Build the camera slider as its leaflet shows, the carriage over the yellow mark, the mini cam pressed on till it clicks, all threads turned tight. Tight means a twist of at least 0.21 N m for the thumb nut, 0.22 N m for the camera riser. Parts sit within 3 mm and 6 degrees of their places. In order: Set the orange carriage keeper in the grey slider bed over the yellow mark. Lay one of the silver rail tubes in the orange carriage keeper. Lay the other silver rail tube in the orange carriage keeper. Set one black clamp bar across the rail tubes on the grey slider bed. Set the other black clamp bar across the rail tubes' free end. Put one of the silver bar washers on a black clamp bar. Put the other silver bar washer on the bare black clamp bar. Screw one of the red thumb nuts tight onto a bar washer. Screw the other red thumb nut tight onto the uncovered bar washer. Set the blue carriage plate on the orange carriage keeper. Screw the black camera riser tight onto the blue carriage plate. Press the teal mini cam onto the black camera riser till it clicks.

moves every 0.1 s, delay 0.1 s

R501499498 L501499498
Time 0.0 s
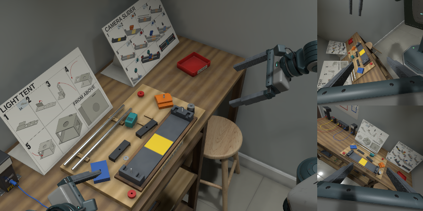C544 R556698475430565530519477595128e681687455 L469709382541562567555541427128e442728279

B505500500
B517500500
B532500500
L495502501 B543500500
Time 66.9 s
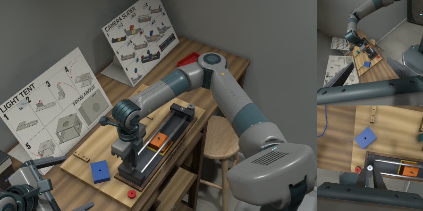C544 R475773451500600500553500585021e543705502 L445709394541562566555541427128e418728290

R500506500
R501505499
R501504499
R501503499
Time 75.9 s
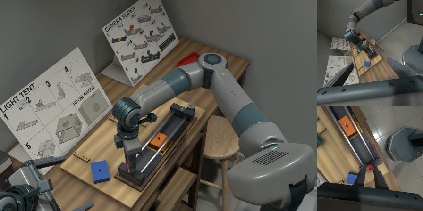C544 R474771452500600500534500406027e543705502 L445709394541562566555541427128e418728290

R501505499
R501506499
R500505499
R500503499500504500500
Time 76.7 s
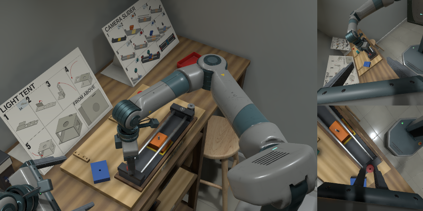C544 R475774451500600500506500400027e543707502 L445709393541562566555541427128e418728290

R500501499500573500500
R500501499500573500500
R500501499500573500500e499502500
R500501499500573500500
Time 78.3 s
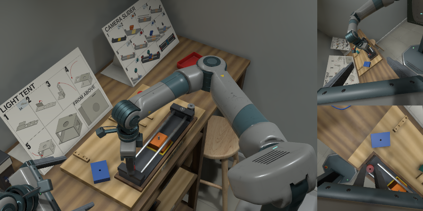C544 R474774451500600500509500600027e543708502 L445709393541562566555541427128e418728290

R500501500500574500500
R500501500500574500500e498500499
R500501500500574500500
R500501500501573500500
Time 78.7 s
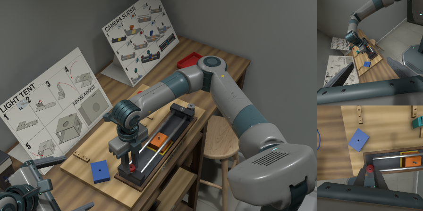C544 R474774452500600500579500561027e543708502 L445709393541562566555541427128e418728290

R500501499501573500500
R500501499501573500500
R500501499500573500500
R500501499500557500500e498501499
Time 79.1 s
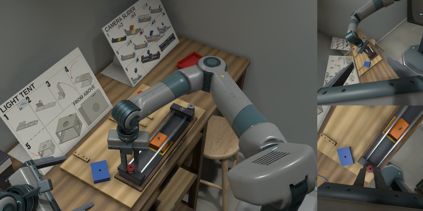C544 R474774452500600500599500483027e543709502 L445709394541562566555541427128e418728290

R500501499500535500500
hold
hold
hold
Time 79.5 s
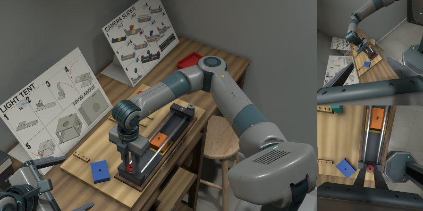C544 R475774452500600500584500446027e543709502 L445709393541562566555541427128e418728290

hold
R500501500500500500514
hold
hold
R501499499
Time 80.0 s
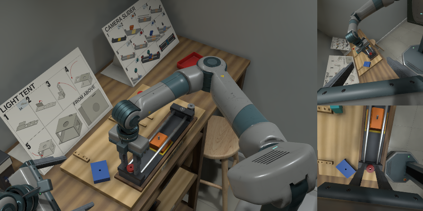C544 R474774452500600500584500445041e543709502 L445709394541562566555541427128e418728290

R501498498501493500500
R501498498501472500500
R500499499500450500500
R500499499500434500500
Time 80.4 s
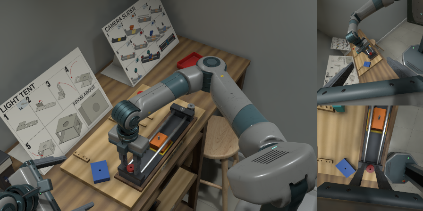C544 R474774452500600500588500453041e543709502 L445709394541562566555541427128e418728290

R500499499500428500500e499500500
R501499499500426500500
R501499499500426500500
R501499499500426500500e499496500
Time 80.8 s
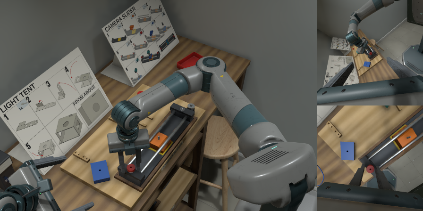C544 R474774452500600500596500528041e543709502 L445709394541562566555541427128e418728290

R500499499500426500500
R500498499499425500500
R501499499499425500500
R501499499500425500500
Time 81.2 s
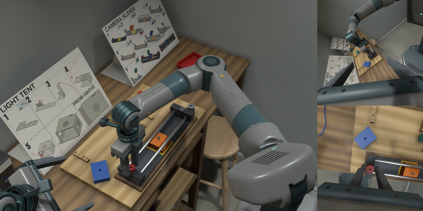C544 R474774451500600500543500590041e542708502 L445709394541562566555541427128e418728290

R502499499500426500500e498499499
R501499499500426500500
R501499499500426500500
R501499499500426500500
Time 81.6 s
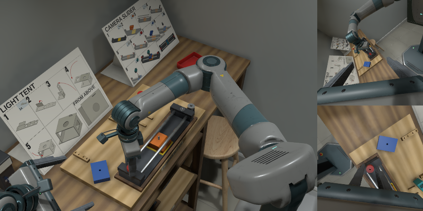C544 R474774451500600500461500592041e543708502 L445709394541562566555541427128e418728290

R501499499500426500500
R501499500500426500500e499497500
R501499500500426500500
R500499500500426500500
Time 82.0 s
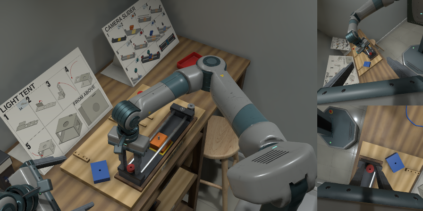C544 R474774451500600500405500532041e543708502 L445709394541562566555541427128e418728290

R500498499500426500500
R500498499500425500500
R501499499500425500500e498499499
R501499499500425500500
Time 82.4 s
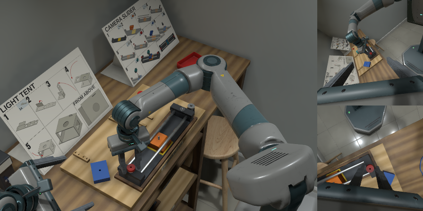C544 R474774452500600500413500450041e543708502 L445709394541562566555541427128e418728290

R501499499500426500500
R501499499500426500500
R500499499500433500500e497499499
R500499499500454500500
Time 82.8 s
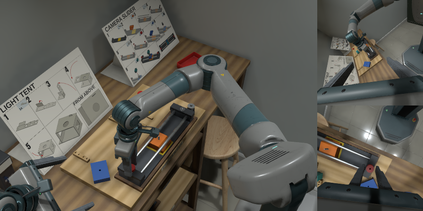C544 R474774451500600500480500402041e543707502 L445709393541562566555541427128e418728290

R501499499500476500460
hold
hold
hold
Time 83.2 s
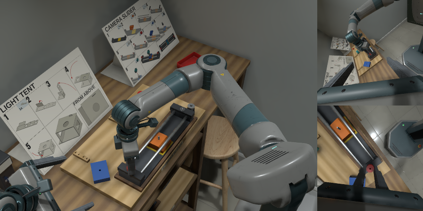C544 R474774451500600500521499402027e543707502 L445709394541562566555541427128e418728290

R501499499501507500500
R501499499501528500500
R501499499501551500500
R501499499501566500500e498499500
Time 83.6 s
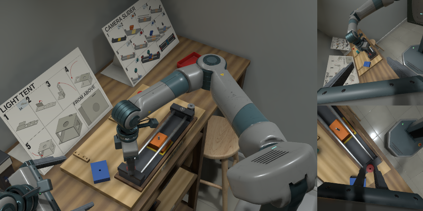C544 R474774451500600500513500401027e543707502 L445709394541562566555541427128e418728290

R501499499501572500500
R501499499500574500500
R501499499500574500500
R501499499500574500500
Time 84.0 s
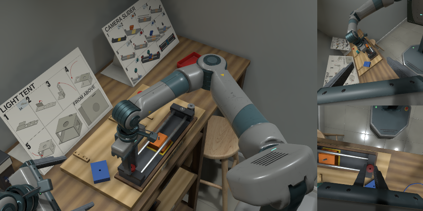C544 R474774451500600500439500420027e543707502 L445709394541562566555541427128e418728290

R500499499500574500500e496501498
R500499499500575500500
R500499499500575500500
R500499499500575500500
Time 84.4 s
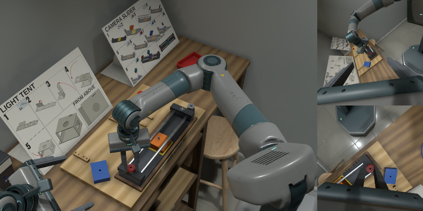C544 R474774452500600500400500492027e543707502 L445709394541562566555541427128e418728290

R500499499500574500500e497500499
R500499499500574500500
R500499499500574500500
R500499499500575500500
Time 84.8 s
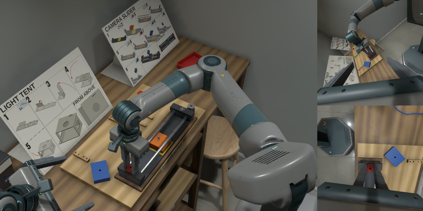C544 R475774452500600500428500570027e543708502 L445709394541562566555541427128e418728290

R500499499500575500500e499501500
R500500499500575500500
R500500499500574500500
R500500500500574500500
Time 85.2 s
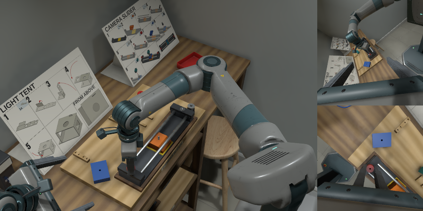C544 R475774451500600500505500600027e543708502 L445709394541562566555541427128e418728290

R500500500500574500500e498501499
R500500500500575500500 Le500502502
R500500500500575500500
R500500500500575500500e499501500
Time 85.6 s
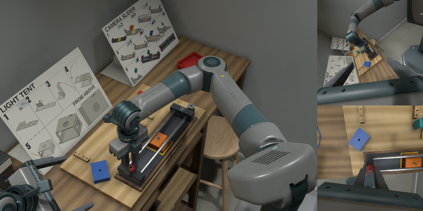C544 R475774451500600500578500563027e543709502 L445709393541562567555541427128e418728290

R500500500500574500500
R500500500500574500500
R500500500500567500500
R500500500500547500500
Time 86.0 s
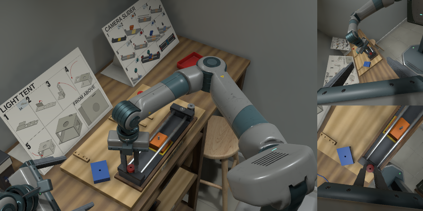C544 R474774451500600500599500483027e543709502 L445709393541562566555541427128e418728290

hold
hold
hold
hold
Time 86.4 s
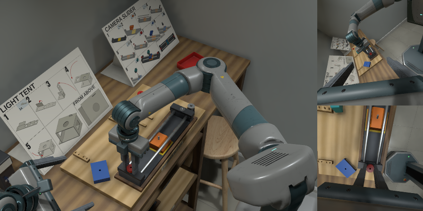C544 R474774451500600500584500446027e543710502 L445709393541562566555541427128e418728290

R501500500500500500514
hold
hold
hold
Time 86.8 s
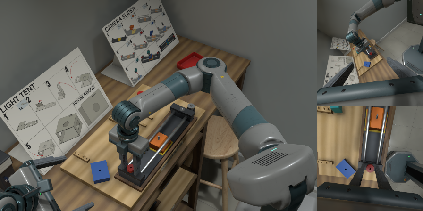C544 R474774451500600500584500445041e543710502 L445709394541562566555541427128e418728290

R501498499500499500500
R501498499500483500500
R500499499500460500500e497496499
R500499499500440500500
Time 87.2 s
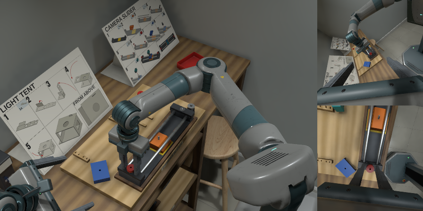C544 R474774451500600500588500452041e543710502 L445709394541562566555541427128e418728290

R500499499500430500500
R501499499500427500500
R501499499500426500500
R501499499500425500500e499499500
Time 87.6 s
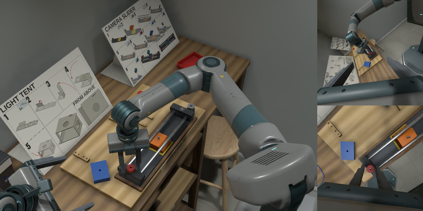C544 R474774451501600500596499528041e543709502 L445709394541562566555541427128e418728290

R501499499500425501500
R501499499500425501500
R501499499500426500500e499499500
R501499499500426500500
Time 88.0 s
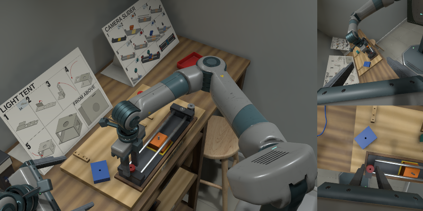C544 R474774451500600500543500591041e543708502 L445709393541562566555541427128e418728290

R500499499500426500500
R501499499500426500500e499497500
R501499499500426500500
R501499499500426500500
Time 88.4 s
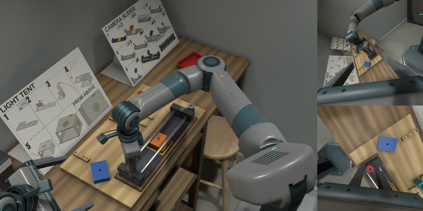C544 R474774451500600500461500592041e543708502 L445709394541562566555541427128e418728290

R500499499500426500500
R500499500500426500500
R500499500500425500500e499497500
R501499499500425500500
